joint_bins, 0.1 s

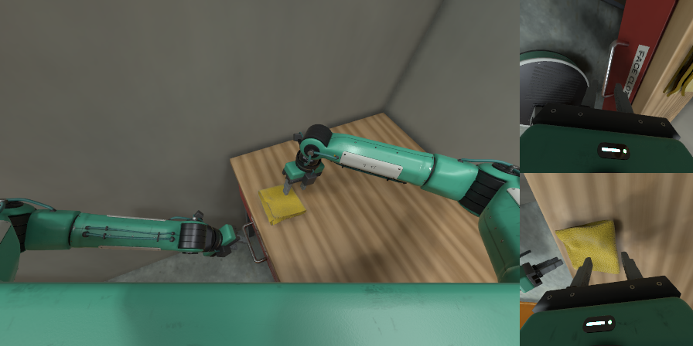R joints 59 36 -81 102 -110 80 41, 518 -114 874, -7 15 -99, 39 -91 -16, 55. L joints 48 44 -105 114 26 -37 -63, 376 71 754, 19 -51 -84, 32 -78 54, 32. Torso joints 731. Base. Head 0 54. Camera 128 0 1511, 58 0 -82, 0 -100 0

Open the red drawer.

128 128 128 127 128 127 127 128 127 126 128 126 128 128 128 74 128 128 128 128 128 128
